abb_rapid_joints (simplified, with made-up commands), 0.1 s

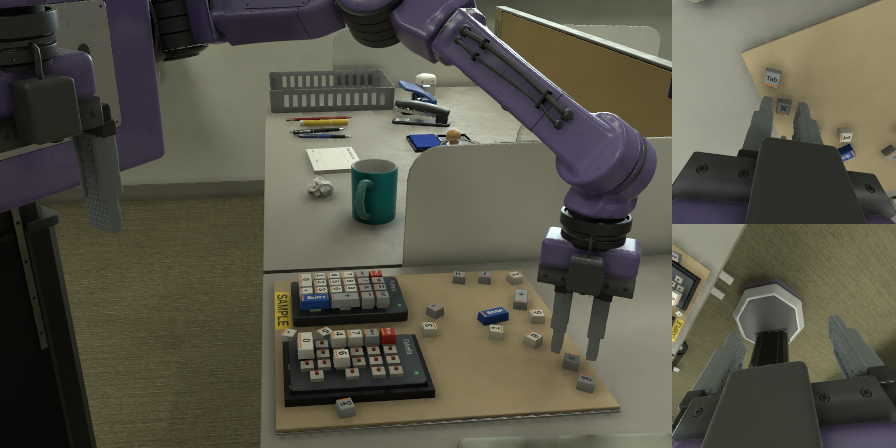R joints 152 47 47 124 -26 -93 85, 387 -174 271, 0 0 -100, 0 -100 0, 94. L joints 101 21 38 51 -23 -72 -47, 653 263 44, 2 -7 -100, -98 -19 0, 26. Torso joints 689. Base. Camera 794 -404 466, -52 75 -40, 82 57 -1
T_ROB_R: MoveAbsJ [151.5,46.6,47.4,124.1,-25.8,-92.5,85.3], v10, fine, tool0;
T_ROB_R: g_MoveTo 94.0;
T_ROB_L: MoveAbsJ [101.1,20.8,37.9,50.7,-23.2,-72.1,-46.9], v10, fine, tool0;
T_ROB_L: g_MoveTo 25.9;
Set_torso [689.4];
Set_base [0.0,0.0,0.0];

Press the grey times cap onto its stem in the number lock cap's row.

T_ROB_L: MoveAbsJ [98.6,19.9,37.9,48.7,-23.3,-70.7,-47.9], v100, fine, tool0;
Set_base [0.2,0.0,0.0];
